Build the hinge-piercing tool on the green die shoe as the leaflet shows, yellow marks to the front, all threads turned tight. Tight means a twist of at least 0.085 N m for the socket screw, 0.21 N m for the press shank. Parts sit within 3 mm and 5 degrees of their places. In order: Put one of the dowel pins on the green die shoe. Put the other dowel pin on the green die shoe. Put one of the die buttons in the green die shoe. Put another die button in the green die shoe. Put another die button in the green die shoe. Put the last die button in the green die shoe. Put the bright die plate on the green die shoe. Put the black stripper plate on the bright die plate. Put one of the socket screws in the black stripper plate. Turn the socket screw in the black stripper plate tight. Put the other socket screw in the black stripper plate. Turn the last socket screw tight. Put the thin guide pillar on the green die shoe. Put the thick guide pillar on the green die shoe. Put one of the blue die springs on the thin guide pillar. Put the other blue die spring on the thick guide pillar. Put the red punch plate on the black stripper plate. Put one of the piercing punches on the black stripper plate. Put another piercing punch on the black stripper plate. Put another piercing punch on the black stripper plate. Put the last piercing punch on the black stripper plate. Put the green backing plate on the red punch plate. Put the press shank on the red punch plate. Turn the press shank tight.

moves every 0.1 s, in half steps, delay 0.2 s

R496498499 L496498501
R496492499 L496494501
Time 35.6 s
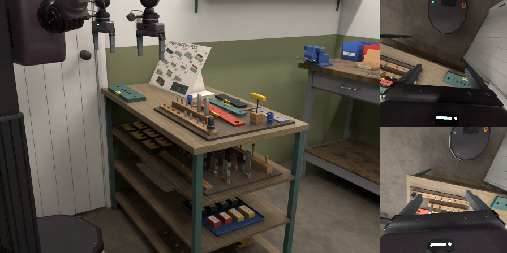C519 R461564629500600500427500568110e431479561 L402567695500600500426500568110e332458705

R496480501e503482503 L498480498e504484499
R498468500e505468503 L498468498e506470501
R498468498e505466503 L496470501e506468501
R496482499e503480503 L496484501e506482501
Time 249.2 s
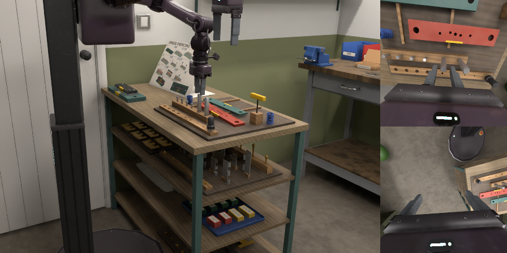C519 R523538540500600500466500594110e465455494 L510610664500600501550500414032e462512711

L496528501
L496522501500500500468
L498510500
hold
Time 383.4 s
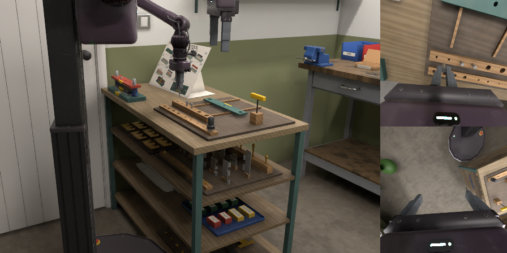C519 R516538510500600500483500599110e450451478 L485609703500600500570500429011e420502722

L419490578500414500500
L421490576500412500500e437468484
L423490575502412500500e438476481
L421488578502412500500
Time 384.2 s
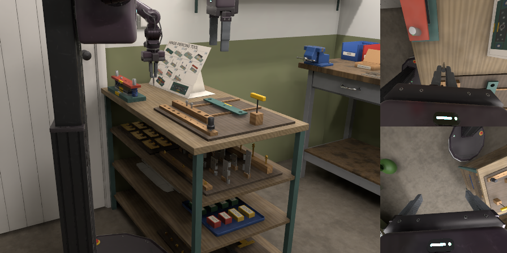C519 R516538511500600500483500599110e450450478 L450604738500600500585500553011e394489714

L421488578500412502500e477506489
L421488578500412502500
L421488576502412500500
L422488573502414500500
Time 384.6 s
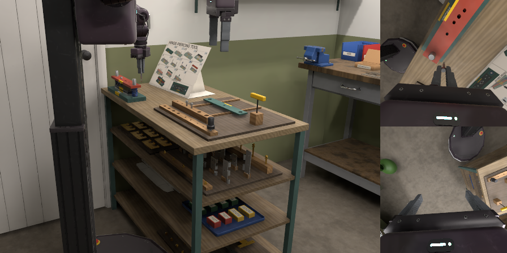C519 R516538511500600500483500599110e450451478 L432602755500600500533500594011e390489712

L426488570502418500500
L439494557500428500500
L455500543500442500500
L471506527500466502500
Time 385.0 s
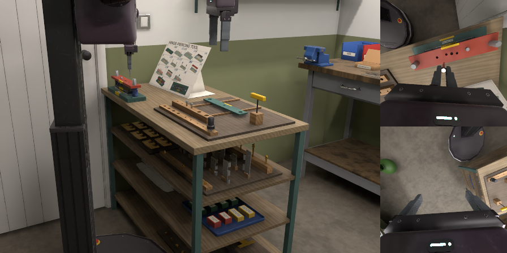C519 R516538511500600500483500599110e450451478 L416600772500600500470500595011e391492713

L484512512
L493508504
L498500498502500500500
hold
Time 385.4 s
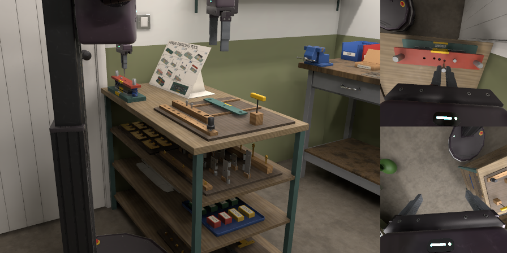C519 R516538511500600500483500599110e450451478 L410603777499600500450500587011e394494715

hold
hold
hold
hold
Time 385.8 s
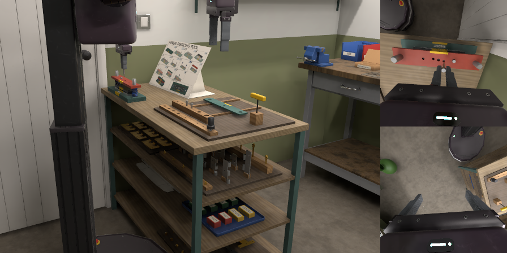C519 R516538511500600500483500599110e450451478 L410602777500600500450499587011e393494714

hold
L499498496
hold
hold
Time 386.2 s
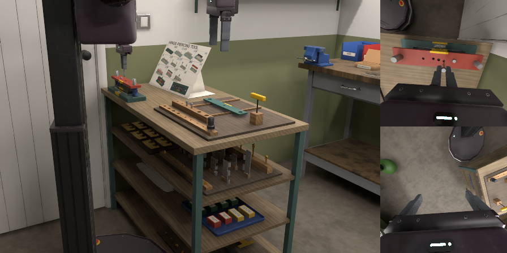C519 R516538511500600500483500599110e450451478 L411603777500600500450500587011e393494714

hold
L498508500497500495500
L496516501494500491500
L497514503494500493500
L496512501
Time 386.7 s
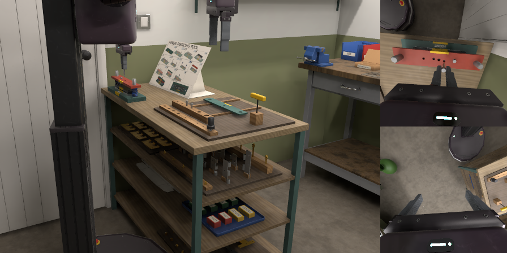C519 R516538511500600500483500599110e450451478 L411604777502600498450502587011e395495715

L498514498
L497516497
L499522496
L499528496
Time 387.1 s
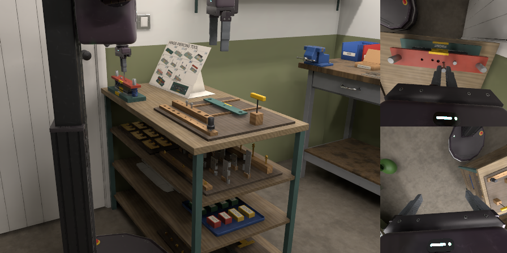C519 R516538511500600500483500599110e450451478 L410608778504600496450505587011e398497716

L500530498
L500526498
L500520498
L500516498
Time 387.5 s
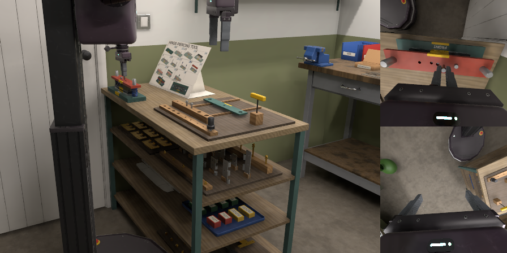C519 R516538511500600500483500599110e450451478 L410614777504600496450505587011e401499718

L498508498
hold
hold
hold
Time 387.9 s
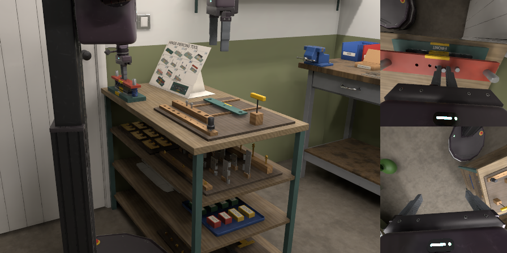C519 R516538511500600500483500599110e450451478 L410617777504600497450505587011e402500718

L498500498500500500511
hold
hold
hold
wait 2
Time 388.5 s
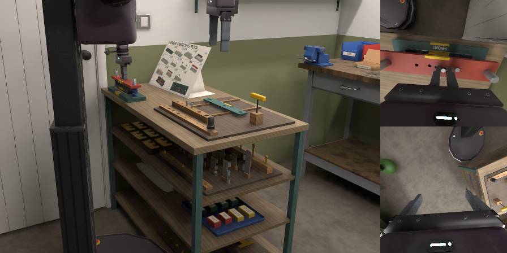C519 R516538511500600500483500599110e450451478 L411617777504600496450505587021e403500718

L500488498
L501468496
L511458487502510498504
L533460472500530498500
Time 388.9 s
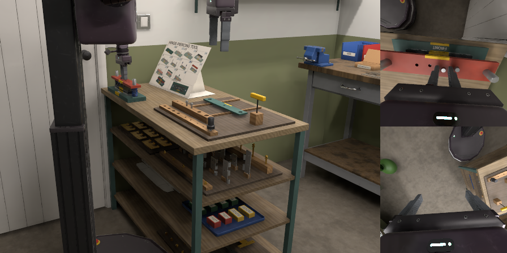C519 R516538511500600500483500599110e450451478 L411616777504600497450505587022e400499717

L559474454500554500500
L584494438502576502500
L598506428502586502500
L602510425502588500500
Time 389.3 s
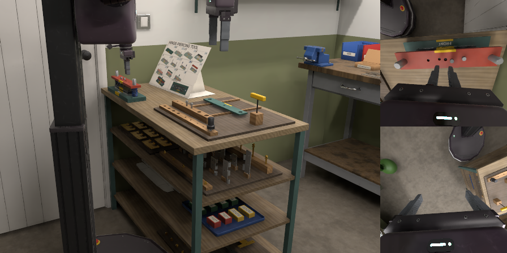C519 R516538511500600500483500599110e450451478 L420609770504600496478504598026e396494716

L599510422500588500500
L596508416500584500500
L591508413502578500500
L588510408502572500500
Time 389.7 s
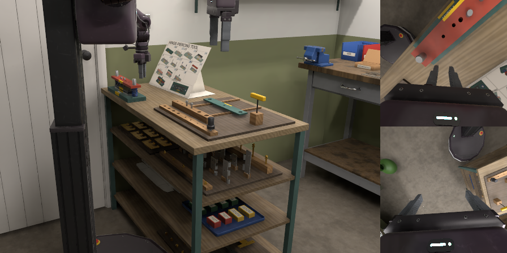C519 R516538511500600500483500599110e450451478 L443611754500600496544504590026e402493718

L580510410502570500500
L573508416500570500500
L566506419500574500500
L563506418500584498500
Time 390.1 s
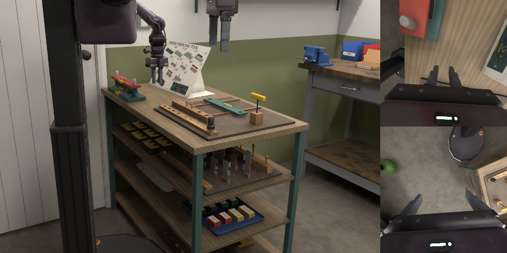C519 R516538511500600500483500599110e450451478 L462614734498600498586502552026e410497720

L563508416500590498500
L564508411500590498500
L563508408500590498500
L564508405499592496500e572524500
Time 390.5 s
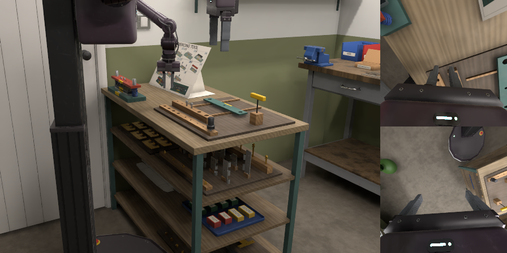C519 R516538511500600500483500599110e450451478 L477616716498600499599502489026e420503722

L561508408502586498500e575526495
L556504415502576498500e574522491
L537506430500558498500e561520488
L527502455500538498500
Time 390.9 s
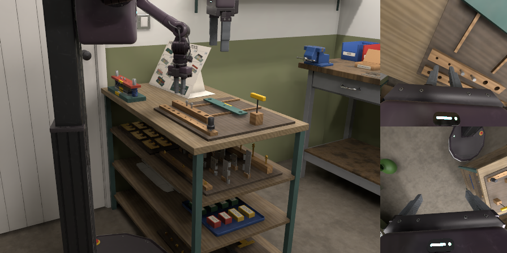C519 R516538511500600500483500599110e450451478 L491618696499600500571501430026e436508721

L513502475500520500500
L504500491500508500500
hold
hold
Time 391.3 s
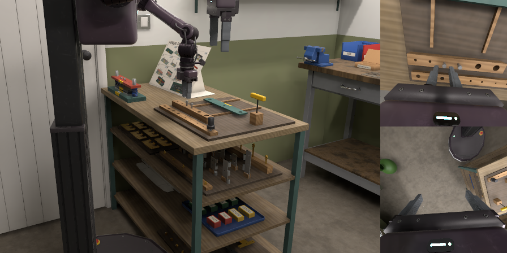C519 R516538510500600500483500599110e450451478 L496619687500600501550501414026e442510719

hold
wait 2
L498500500
hold
L496498501
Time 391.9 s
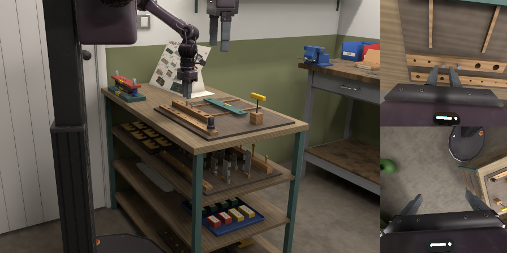C519 R516538510500600500483500599110e450451478 L496619687500600500550501414026e442510719

hold
hold
L500512500
L500522500
L498524498
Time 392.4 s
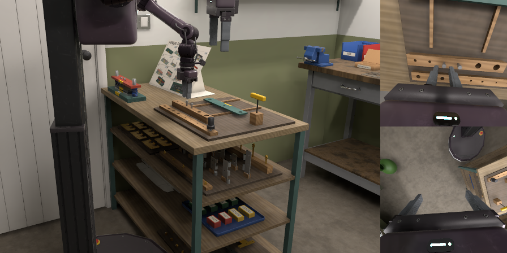C519 R516538510500600500483500599110e450451478 L496619687500600500550500414026e442511719

L498520500500500498474
hold
L498502498
hold
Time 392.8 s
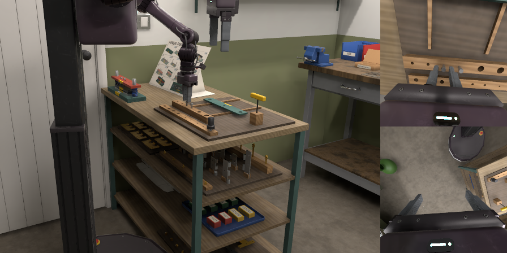C519 R516538510500600500483500599110e450451478 L496624688500600500550500414026e443512719

hold
hold
L498496500
L498486500
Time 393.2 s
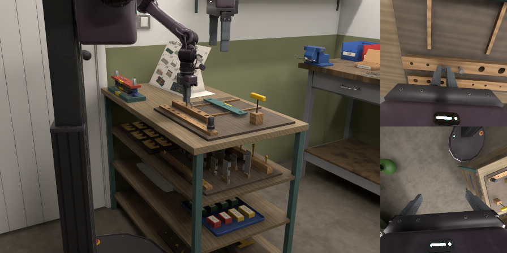C519 R516538510500600500483500599110e450451478 L496624687500600500550500414011e443512719

L498476500
L498470498
L498468500
L498462500
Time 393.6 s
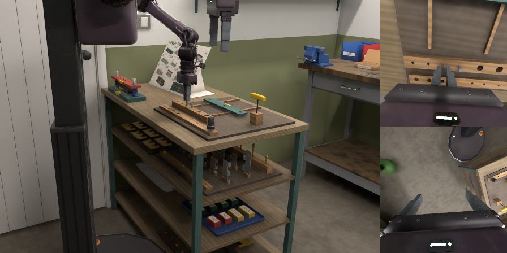C519 R516538510500600500483500599110e450451478 L496621687500600500550500413011e442511719

L493458506500496500500
L480458527500476502500
L465462551500452500500
L450476575500430500500
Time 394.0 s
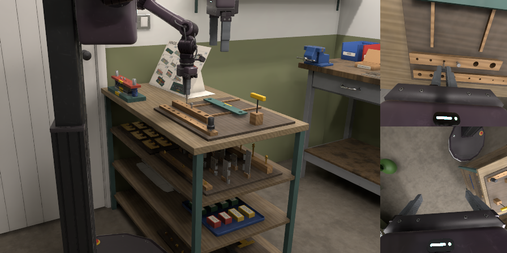C519 R516538510500600500483500599110e450451478 L495612689500600500553500415011e437507721

L439486590500418500500
L434490595500414500500
L436490595500412500500
L435490593500412500500
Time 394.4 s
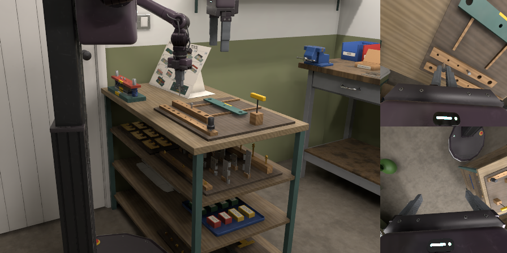C519 R516538511500600500483500599110e450451478 L484607706500600500590500456011e419501722

L432490589500414500500
L425490585500414500500
L422488581502412500500e447488485
L417488578502412500500
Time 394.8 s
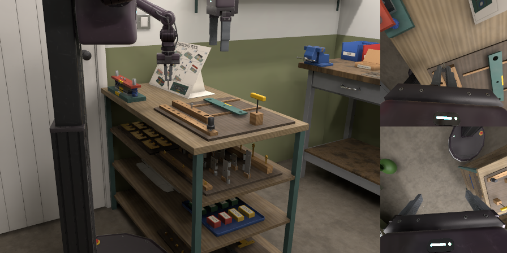C519 R516538511500600500483500599110e450451478 L469605727500600500598500522011e406495719

L416490573500414500500
L411490570500412500500
L409488568500412500500
L404488565500412500500e461500480
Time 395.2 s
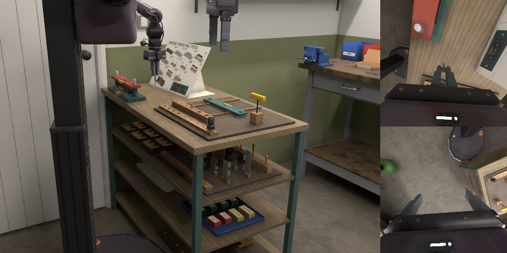C519 R516538511500600500483500599110e450451478 L451603744500600500562500578011e395493715

L403488561500414502500
L404490557500416502500
L410490554500418500500
L426494544502428500500
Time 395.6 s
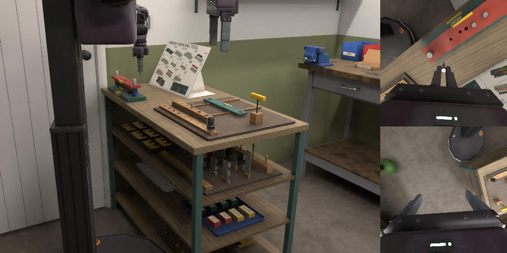C519 R516538511500600500483500599110e450451478 L430601758500600500500500600011e388492711

L444498533502444500500
L464506521500468500500
L479512509500488500500e505514503
L493508504
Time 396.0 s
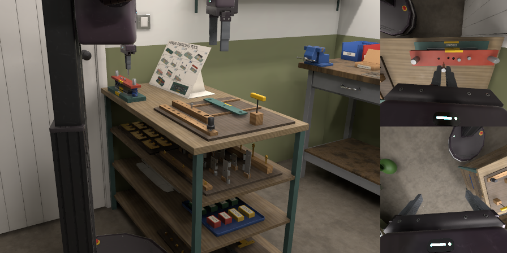C519 R516538511500600500483500599110e450451478 L415601768500600500452500588011e386494711

hold
hold
hold
hold
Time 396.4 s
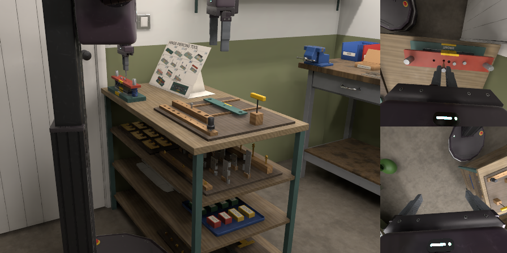C519 R516538511500600500483500599110e450451478 L414603769500600500450500587011e386495711

hold
L499498496
hold
L499498496
hold
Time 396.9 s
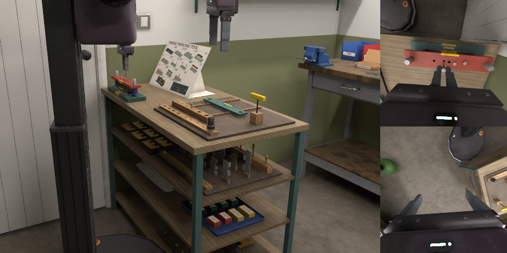C519 R516538511500600500483500599110e450451478 L414603769500600500450500587011e386495711

hold
L496506499499500496500
L494514501499500494500
L494516501499500494500
L498514498
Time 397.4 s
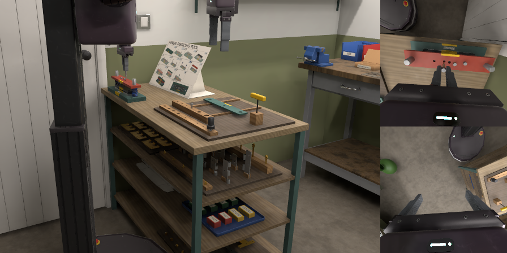C519 R516538511500600500483500599110e450451478 L414604769502600499450502587011e387496711

L500514498
L500518498
L500524498
L500528498
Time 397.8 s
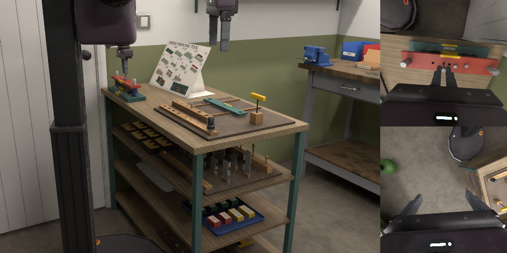C519 R516538511500600500483500599110e450451478 L414608769504600499450503587011e388497712

L500528498
L500524498
L500520498
L500514498
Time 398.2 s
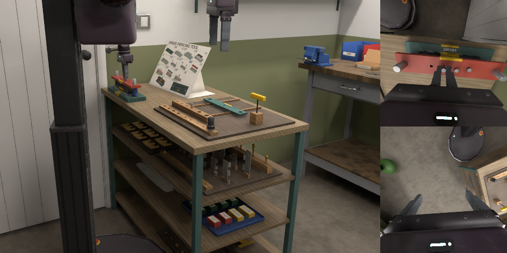C519 R516538511500600500483500599110e450451478 L414615769504600499450503587011e391499713

L500506498
hold
hold
hold
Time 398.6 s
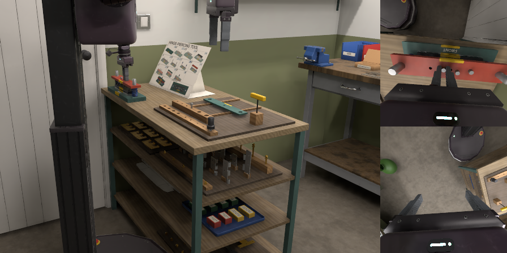C519 R516538511500600500483500599110e450451478 L414617769504600499450503587011e392500714

L497500497500500500511
hold
hold
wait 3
L500488498
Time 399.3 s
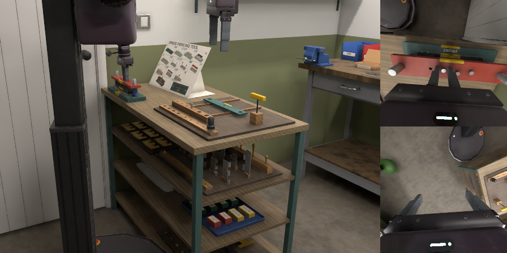C519 R516538511500600500483500599110e450451478 L414617769503600499450503587022e392500714

L500470498
L506454490500506500504
L522442481500516500500
L545452465500538500500
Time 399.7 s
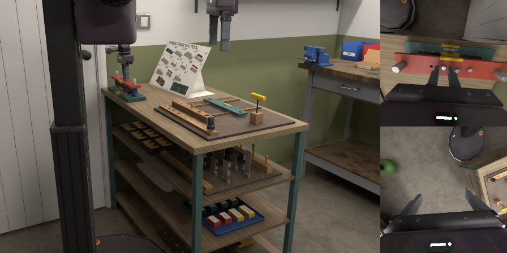C519 R516538511500600500483500599110e450451478 L415612768504600499452503588026e389498712

L572480447500564500500e500486500
L588502435500578502500e512496508
L595510431500582500500
L595512429500582500500
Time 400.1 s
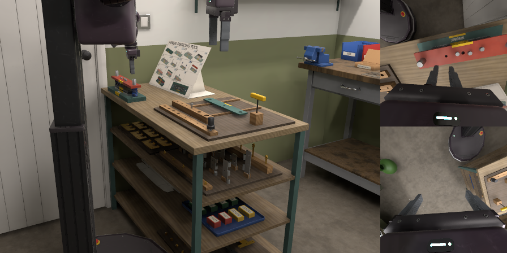C519 R516538511500600500483500599110e450451478 L432607756502600498501502600026e389494712

L594512427500580500500
L589512422500576500500
L586510417502572500500
L581510416502566500500
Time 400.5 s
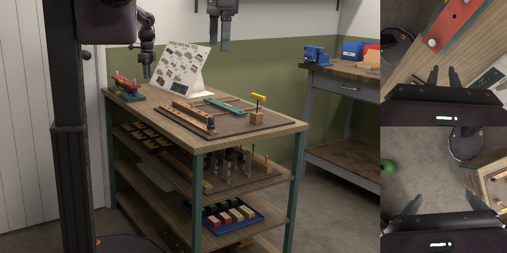C519 R516538511500600500483500599110e450451478 L453610740500600498558502582026e398495716

L579512414500562500500
L573512417500564500500
L564510422500570500500
L558508423500578500500
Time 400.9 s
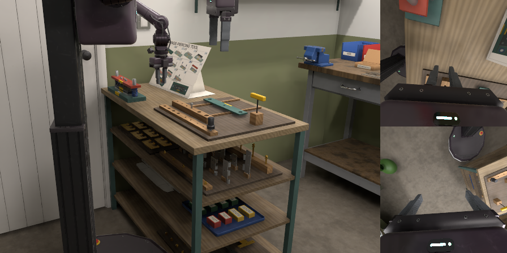C519 R516538511500600500483500599110e450451478 L470613722499600498590501543026e409498720

L558510421500582498500
L561510418500584498500e571522506
L561510416502586498500e580520500
L562510412502586498500e587522494
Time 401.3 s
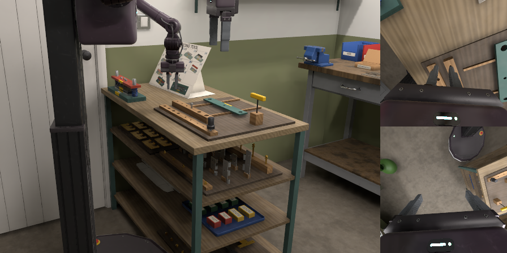C519 R516538511500600500483500599110e450451478 L482615707499600499599501489026e423503722

L561512408500584500500e590524490
L558510413500578498500e590522481
L552506422500568498500
L536506441500550498500
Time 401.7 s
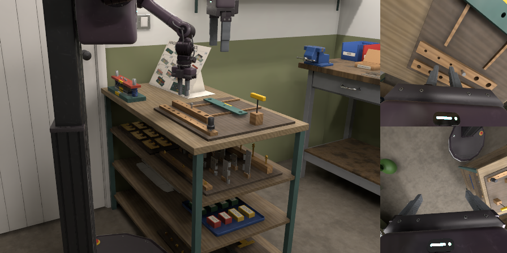C519 R516538510500600500483500599110e450451478 L496617687499600500573500432026e442508719

L522504460500534500500
L510502479500518500500
L504500491500506498500
hold
